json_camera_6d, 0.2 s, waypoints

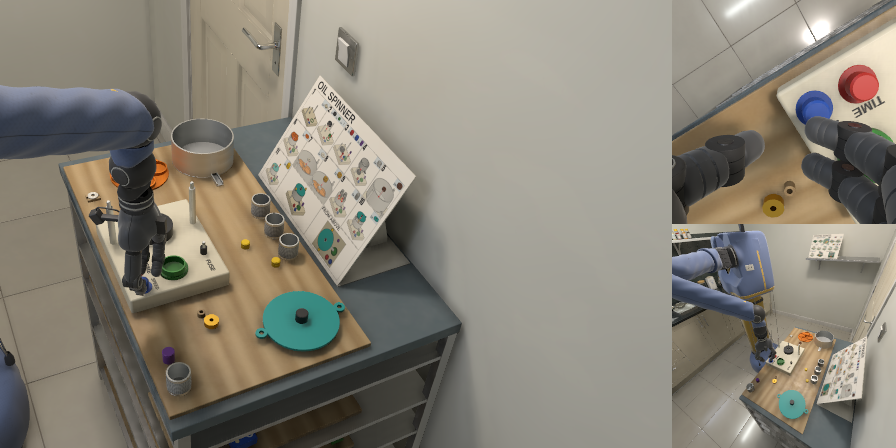R -366 100 1390, -10 75 65, 10 -65 76, 29, tips 0 -26 176, 15 25 178, -15 25 178. Base. Camera 1141, 11 -75 -65
{"arm": {"position": [-0.366, 0.100, 1.390], "rotation": [-0.990, -0.142, 0.012, 0.102, -0.646, 0.757], "gripper": 0.029, "thumb": [0.000, -0.026, 0.176], "index": [0.015, 0.025, 0.178], "middle": [-0.015, 0.025, 0.178]}, "base": [0.000, 0.000, 0.000]}

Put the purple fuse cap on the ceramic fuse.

{"arm": {"position": [-0.349, 0.129, 1.372], "rotation": [-0.971, 0.072, -0.228, -0.218, -0.661, 0.718], "gripper": 0.029, "thumb": [0.000, -0.026, 0.176], "index": [0.015, 0.025, 0.178], "middle": [-0.015, 0.025, 0.178]}, "base": [0.000, 0.000, 0.000]}
